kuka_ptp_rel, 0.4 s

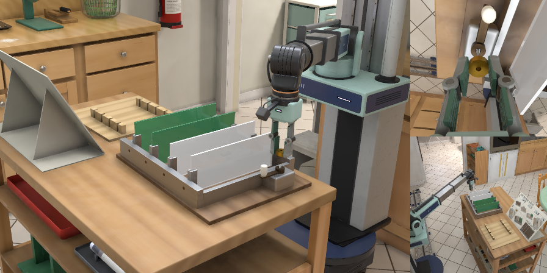R joints -30 99 189 189 0 -99 -163, 766 418 118, 0 0 -100, 23 -97 0, 24. Torso joints 588. Base. Camera 1710 1287 688, -58 -72 -39, -78 62 1

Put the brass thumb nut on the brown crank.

PTP_REL {A1 0.00, A2 -0.68, A3 -0.7, A4 -0.7, A5 0.00, A6 0.68, A7 0.00}
GRIP(0.0)
